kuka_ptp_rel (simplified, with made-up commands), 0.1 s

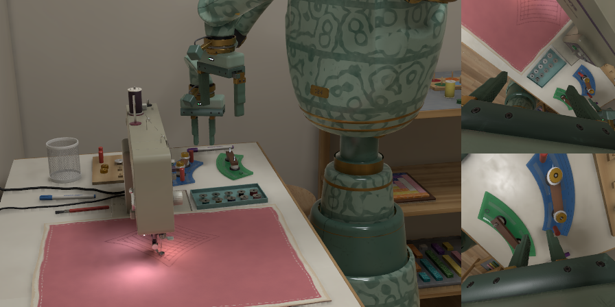R joints -7 50 -22 125 74 -109 31, 266 -307 75, -1 -1 -100, 69 -73 0, 31. L joints 107 0 -116 90 -97 76 -117, 409 -43 252, 0 0 -100, 0 -100 0, 110. Torso joints 400. Base. Camera 1397 1222 696, -59 -74 -33, -78 63 -2

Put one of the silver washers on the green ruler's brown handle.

R: PTP_REL {A1 0.96, A2 -0.01, A3 1.53, A4 -2.34, A5 1.10, A6 0.33, A7 1.18}
R: GRIP(34.9)
